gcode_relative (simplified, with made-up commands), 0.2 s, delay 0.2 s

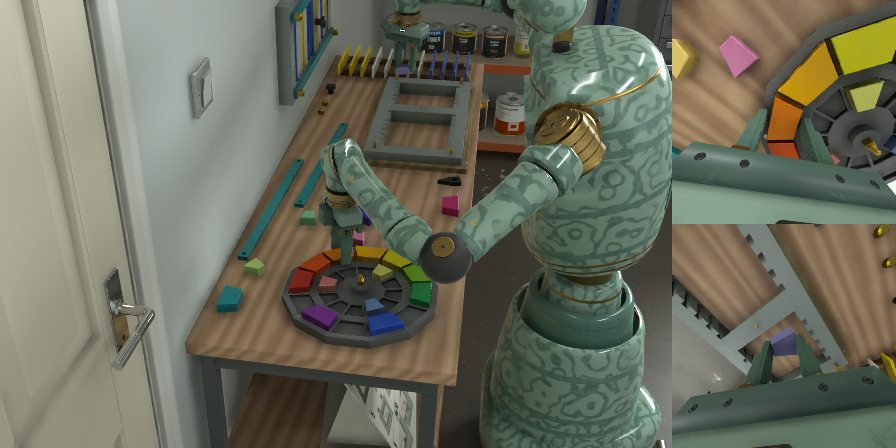R 490 -512 152, 0 -1 -100, 92 -38 0, 32. L 531 261 36, 2 1 -100, -50 86 0, 47. Base. Camera 276 1638 973, 16 -83 -53, -98 -19 -1

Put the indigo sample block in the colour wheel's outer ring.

T1 G91 G1 X0.0 Y0.0 Z0.0 A0.0 B0.0 C0.0 S18.6
T2 G91 G1 X-2.4 Y-24.2 Z9.4 A0.0 B0.1 C-7.7 S46.9
